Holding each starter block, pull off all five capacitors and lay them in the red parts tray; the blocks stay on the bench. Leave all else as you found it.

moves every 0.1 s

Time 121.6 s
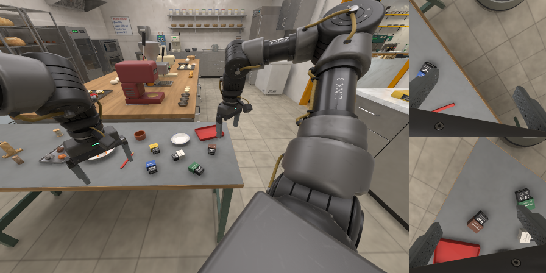C536 R525588379500600500430500428110e576503347 L426587324500600500430500428110e424501258

hold
hold
R502499500
R504499501500499501500
R507499501
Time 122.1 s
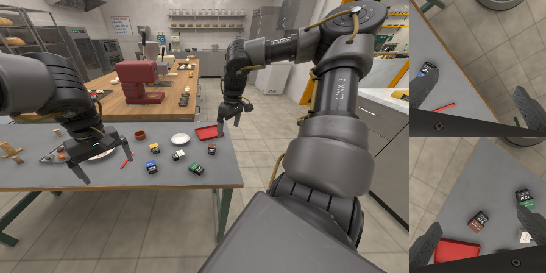C536 R526588380499600500431499428110e577503347 L426587324500600500430500428110e424501258

R510499501501498502500
R513499502501497503500e516504493
R515499502501497503500e518504492
R516500501501497503500e520507493
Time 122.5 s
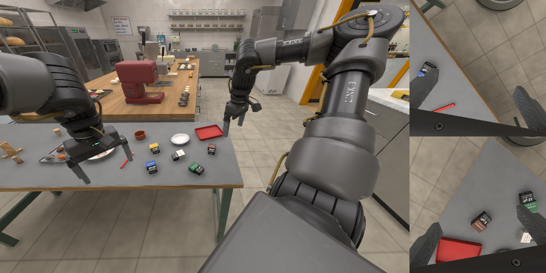C536 R532587381495600501434498425110e584505345 L426587324500600500430500428110e424502258

R516502500501495504500e523511493
R517504500501494505500e525514492
R517505500501493505500e525516492
R516507498501492505500e525518492
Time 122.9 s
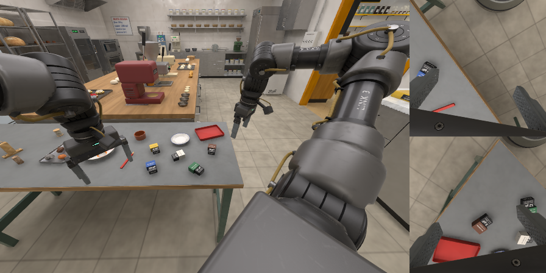C536 R539589381487599502441494419110e594511341 L426587324500600500430500428110e424501258

R513510496501491506500
R510512496501490507500
R507514496501488507500
R503516495501487507500e518529498
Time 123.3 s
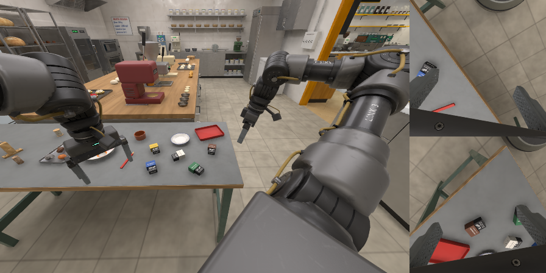C536 R543595379477597500457490411110e605521338 L426587324500600500430500428110e424501258

R498517493501485507500e516533501
R493517493502484507500e513534503
R489517493503482508500e509533504
R484516493503481508500e505534507
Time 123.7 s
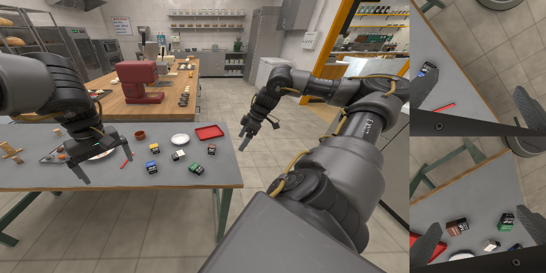C536 R539603376466594496482489402110e610535339 L426587324500600500430500428110e424501258

R480515492504480507500e500533510
R476513492505478507500e497531512
R473511493506477507500e493528514
R472508493507477507500e488525515
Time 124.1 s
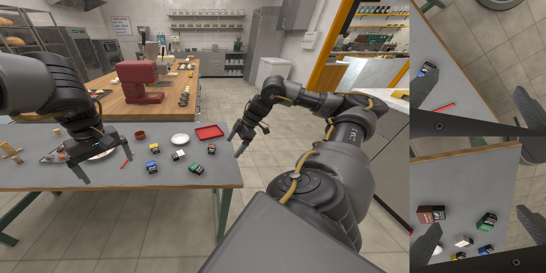C536 R529608373458590491515497401110e609548344 L426587324500600500430500428110e424501258

R471505493508477506500e487520516
R470502493509478505500e484515516
R471500493509478505500
R473498494509478504500
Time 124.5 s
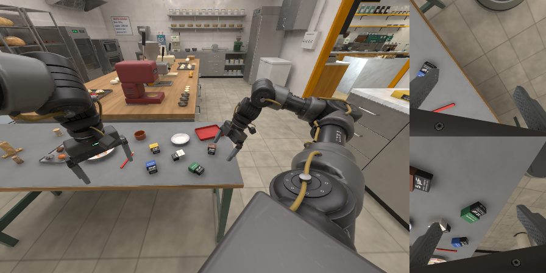C536 R516609370455588488547512412110e603555351 L426587324500600500430500428110e424501258

R474496495510478504500e481506515
R476495496510480503500e482500514 Le499499501
R478494496510481502500e483497512
R479492497511481502500e482496511
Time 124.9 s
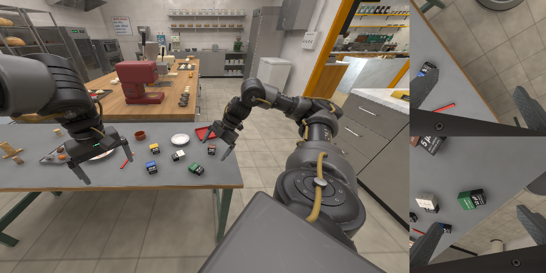C536 R506607368455589487570526433110e595557357 L426587324500600500430500428110e424502258

R482492498510483501500e483494510
R486492498509485500500e486492509
R488492498508487500500e488493508
R490493499507489500500e489493506
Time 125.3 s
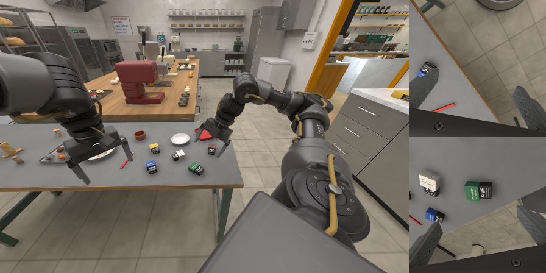C536 R501604368457590489581533451110e588554361 L426587324500600500430500428110e424502258

R492495499506491500500e491493504
R494495500505493500500
R496496500504495500500
R497497500502497500500
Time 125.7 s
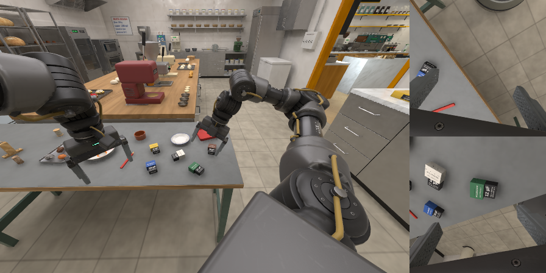C536 R498602368459591492586536464110e585552363 L426587324500600500430500428110e424502258

hold
hold
hold
R495502502501498499460e495496503 L499502503503497495460
R490503505502497498460e488493506 L499504506506493489460
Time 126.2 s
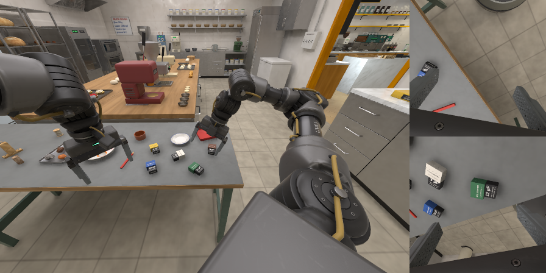C536 R497602368459591491587536466110e583551363 L426587325503600502431503427109e421502257

R486503506502497498460e484491506 L497506510508490482460
R484504506502496498460e484489506 L497507513511487476460
R482505509503495497473e479488508 L498506514511484473466
R479506511504494496500e472485509 L498505514509482473500
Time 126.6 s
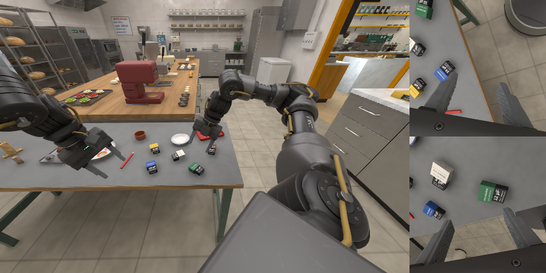C536 R491604372463593492590534472067e576547367 L426590330532593518452532419051e398512251

R477507512505493496500e469483508 L497505514507481473500
R476507513505492496500e467482507 L497505514506480473500
R475507513505492496500e465483506 L496504514505480473500
R475507513505492495500e463484505 L495504514504480473500
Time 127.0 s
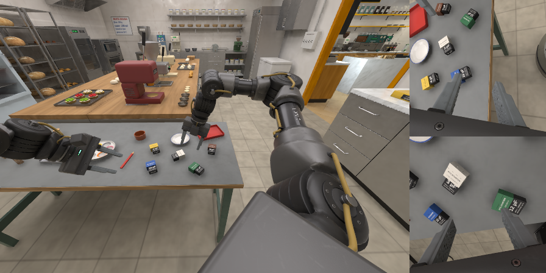C536 R481607377470595494594529485067e562539370 L424591336556573539493551414046e379532244

R475507514505492495500 L495504514502480472500
R474506514505492496500 L495504514500480472500
R475507514505492496500 L494504514499480473500
R475508514506492496500 L493503514499480473500
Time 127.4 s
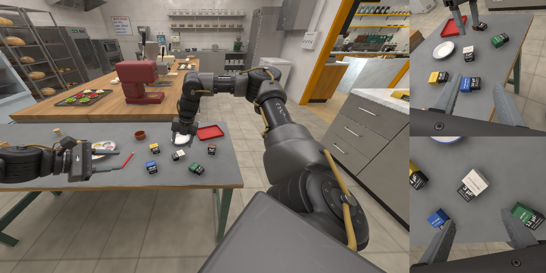C536 R470610383477597498597523499067e545535371 L422593342566548558539544419046e370554237

R475507514506492496500 L492503514499480473500
R474507513506492497500 L492504513499480473500
R474507514506492497500 L492505513498481472500
R474507515506492497500 L491505513497481472500
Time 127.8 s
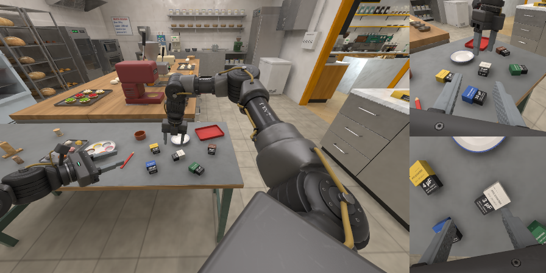C536 R459613390482598503598517512067e529535371 L419595348561523576574518435046e368575232

R474507514506493497500 L490505513497481472500
R474507514507492498500 L490505513497482472500
R474506514507492498500 L490505513497482472500
R474507514507492498500 L489506513497481473500
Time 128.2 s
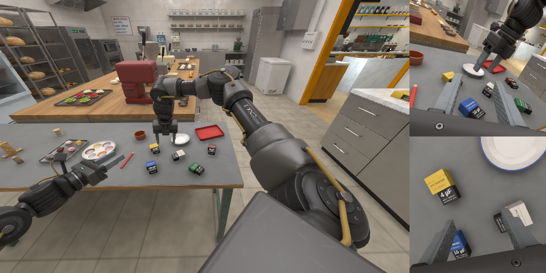C536 R448616396485598510596512525067e514536368 L414597354544506589588481457046e373593229

R474507514506492498500 L489507512497481472500
R474507514506493498500 L489507512497482472500
R476506514506493498500 L488507512497482472500
R477506513506493498500 L489507512498481472500
